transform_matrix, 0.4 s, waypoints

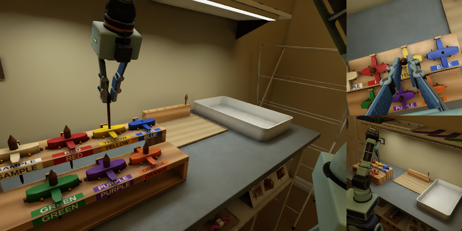R 637 145 262, 38 -13 -91, -35 -94 -1, 15. Base. Camera 224 499 409, 46 -81 -36, -85 -52 7
matrix: 0.856 -0.347 0.382 0.637 -0.321 -0.938 -0.134 0.145 0.405 -0.008 -0.914 0.262; gripper: 0.015
base: 0.000 0.000 0.000

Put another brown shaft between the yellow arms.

matrix: 0.856 -0.347 0.382 0.637 -0.321 -0.938 -0.132 0.146 0.404 -0.009 -0.915 0.205; gripper: 0.000
